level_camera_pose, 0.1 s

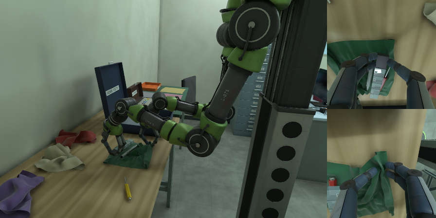R -46 508 978, 14 99 -4, 98 -14 -17, 18, tips 0 -18 145, 12 17 147, -12 17 147. L -208 486 838, 1 100 1, -95 0 32, 22, tips 0 21 145, 12 -17 147, -12 -19 146. Base. Camera 1356, 1 31 95, 100 -5 0
R488627495514599496598486483018t500500500i500500500m500500500 L448622459501600501405500532022t500500500i500500500m500500500 B500500500

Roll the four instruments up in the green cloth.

R488626495513599496598486483030t500494500i500506500m500506500 L448621455500600502404500528007t500478491i500517493m500518493
